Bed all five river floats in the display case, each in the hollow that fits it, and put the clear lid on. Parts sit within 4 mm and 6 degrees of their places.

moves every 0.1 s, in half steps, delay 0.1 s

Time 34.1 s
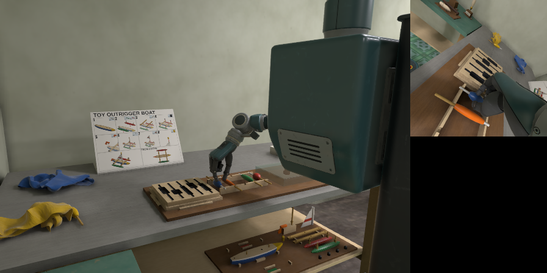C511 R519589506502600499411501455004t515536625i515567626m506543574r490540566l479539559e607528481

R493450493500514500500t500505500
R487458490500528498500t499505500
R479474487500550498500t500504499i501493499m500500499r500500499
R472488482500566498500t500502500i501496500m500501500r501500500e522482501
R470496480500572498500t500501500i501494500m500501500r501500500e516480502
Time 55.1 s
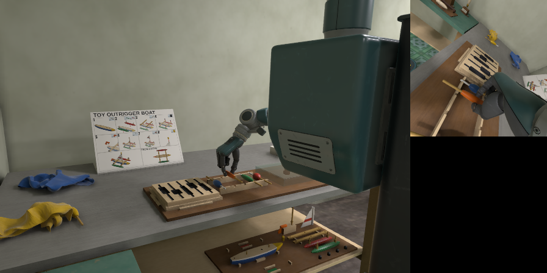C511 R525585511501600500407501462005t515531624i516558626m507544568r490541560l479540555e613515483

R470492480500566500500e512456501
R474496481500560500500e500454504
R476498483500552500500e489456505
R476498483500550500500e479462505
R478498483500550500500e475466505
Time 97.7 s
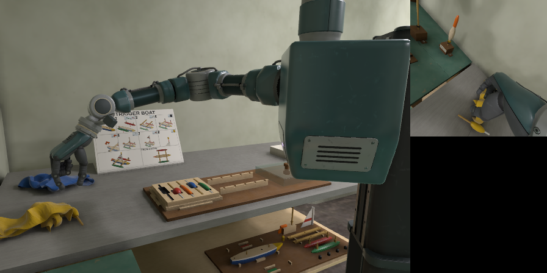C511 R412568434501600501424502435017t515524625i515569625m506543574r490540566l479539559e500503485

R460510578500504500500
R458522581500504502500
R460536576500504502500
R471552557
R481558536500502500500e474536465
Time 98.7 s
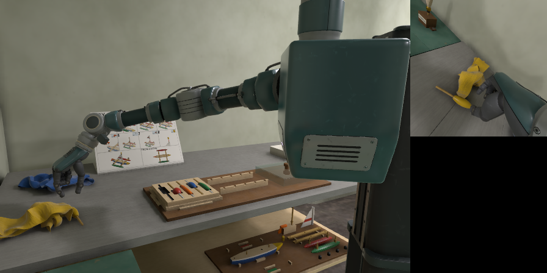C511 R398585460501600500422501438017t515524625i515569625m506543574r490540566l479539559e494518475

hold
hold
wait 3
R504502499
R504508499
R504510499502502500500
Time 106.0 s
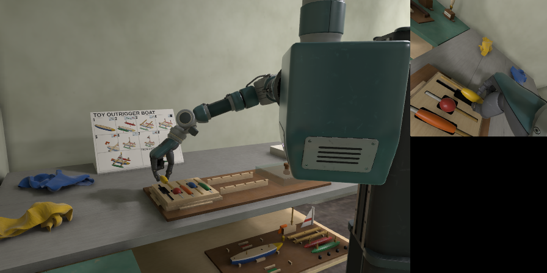C511 R466584492503600497410501456006t515533625i515564626m507544567r490541559l478541553e561506508

hold
hold
R500498496
R500500496
R500500496
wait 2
R501504494
R501512490
R501518488500498500500
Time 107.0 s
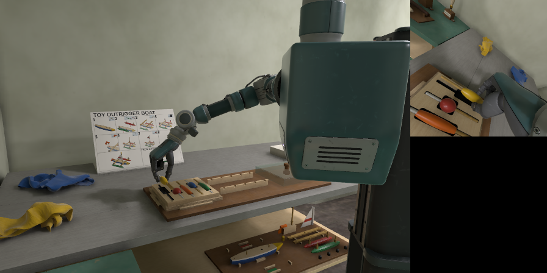C511 R466585492503600497410501456006t515533625i515564626m507544567r490541559l478541553e560507508

R503520488498498500500
R503518492
R502516496e490498501
R502510498
R500502498
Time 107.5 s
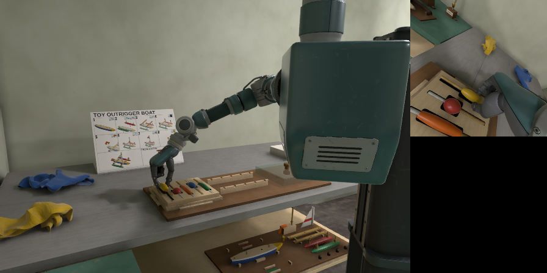C511 R466591490503600496411501455006t515533625i515564626m507544567r490541559l478541553e558507508

hold
hold
R500498496t501507499
hold
hold
hold
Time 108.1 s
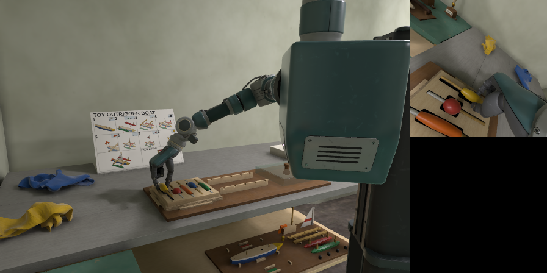C511 R466591490503600496411501455006t515532625i515564626m507544567r490541559l478541553e558507508

Rt501505498i501494498
Rt500502499i500498499
Rt500499500i500501500
Rt500499500i500502500
Rt500498500i500502500
Rt500498500i500502500
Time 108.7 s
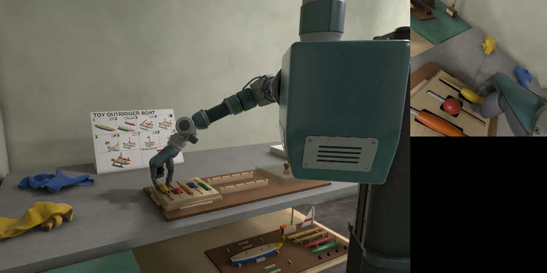C511 R466591490503600496411501455009t515531625i515565626m507544567r490541559l478541553e558507508

Rt500494500i500505500m500500501r500500501l500500501
Rt500491500i500508500m500500502r500499503l500500502
Ri500505500m500501504r500498503l500500503
Rm500500506r500498503l500500502
Rr500499503l500500502
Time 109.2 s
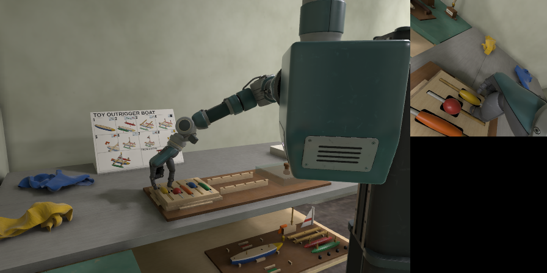C511 R466591490503600496411501455021t515522625i515573626m507544570r490540562l478541556e558507508

Rt500500499
Rl500500502
R502494498m499500501r500501501l501500501
R502486498r500501501
R502468500r500501501l501499501
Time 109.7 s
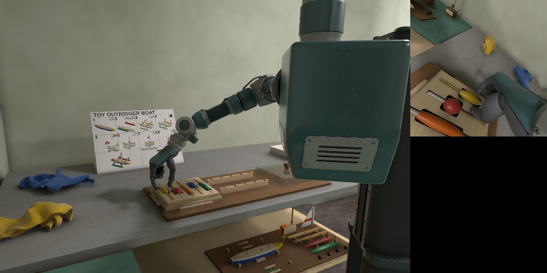C511 R466590490503600496411501455021t515522624i515572626m506543574r490540565l478540558e558507508

R504448502502504500500
R506432513504512500500r500500501
R509426523504518500500l500499501
R512436532504522500500
R512452534504524502500
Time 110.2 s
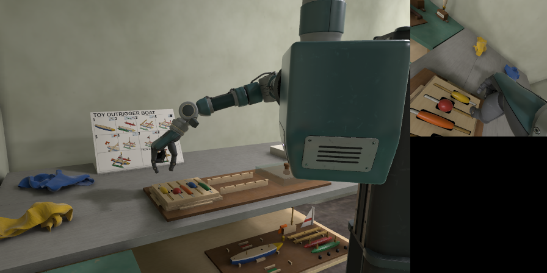C511 R467575494502600498407501464021t515522624i515572626m506543574r490540566l479539559e565504508

R509472527504522502500
R506486517504514502500
R503496506502508500500
hold
hold
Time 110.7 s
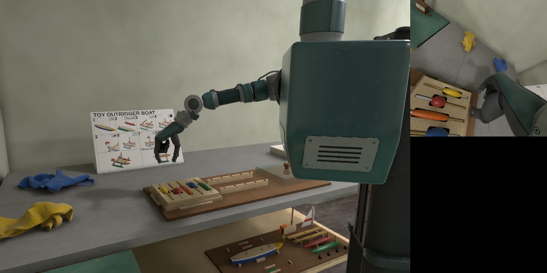C511 R469570500501600500403501477021t515522624i515572626m506543574r490540566l478539560e570503507

hold
hold
B500500497
B499500490
B499501478
B498501466
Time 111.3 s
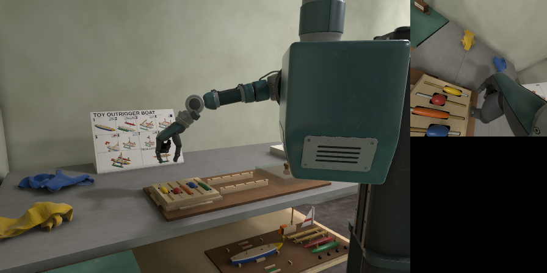C511 R471570502501600500402501479021t515522624i515572626m506543574r490540566l478539560e572503507

B498502456
B497502447
B496503439
B496503432
B496503427
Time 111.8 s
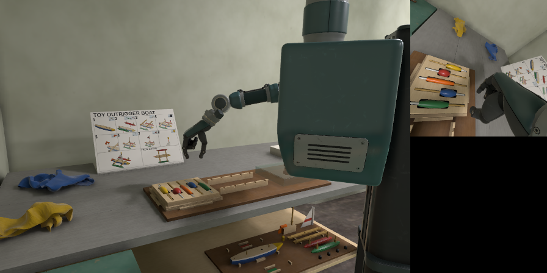C511 R497570516501600500400501498021t515522624i515572626m506543574r490540566l478539560e595503503

B496503422
B495503420
B495503420
B496503422
B496503424
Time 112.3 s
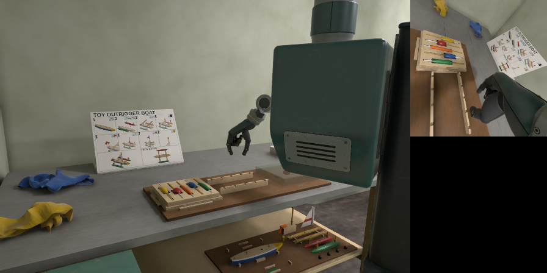C511 R541570528501600499404501527021t515522624i515572626m506543574r490540566l478539560e631503488

B496503429
B496503435
B497502442
B497502451
B498502461
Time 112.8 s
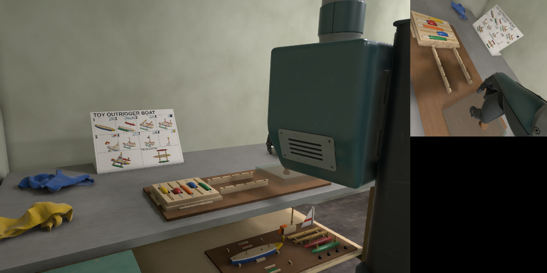C511 R580570528500600499413501550021t515522624i515572626m506543574r490540566l478539560e657503466

B498501471
B499500482
hold
hold
hold
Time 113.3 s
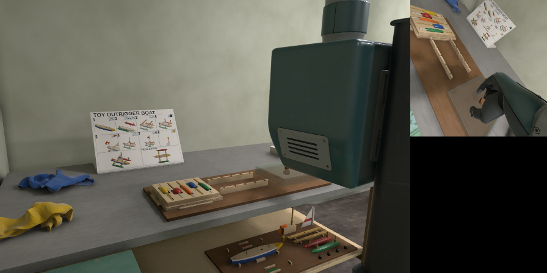C511 R592570526500600499417501556021t515522624i515572626m506543574r490540566l478539560e666503456

hold
hold
hold
hold
Rt500499500
R500498502i500501499
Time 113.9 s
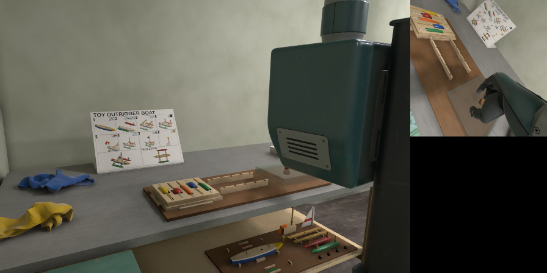C511 R591570526500600499417501556021t515522624i515572626m506543574r490540566l478539560e666503456

R499500510
R501508528
R503516545i499500500
R503526557
R503530561502500500500
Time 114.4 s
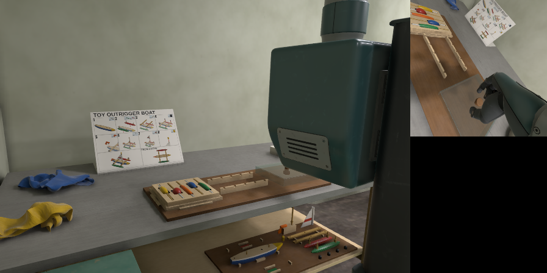C511 R592573534500600499417501556023t515521624i515573625m506544574r490540566l478539560e663504460

R502528549
R500520532
R500512514
R500504502
hold
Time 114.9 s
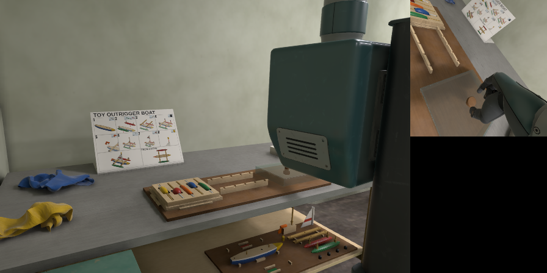C511 R592579544500600500417501556023t515521624i515573625m506543574r490540566l478539560e656506467

hold
hold
R498504498
R498510498
R500518500
R500522500
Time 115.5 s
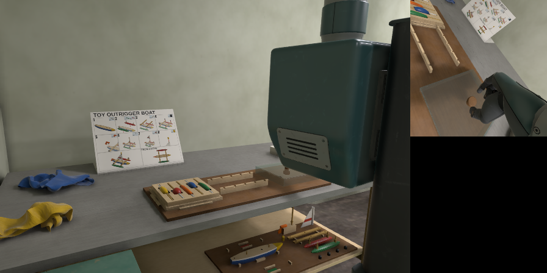C511 R592580544500600500417500556023t515521624i515573625m506543574r490540566l478539560e656507468

R498522500
R498520498
R500516496
R500510496
R498506498
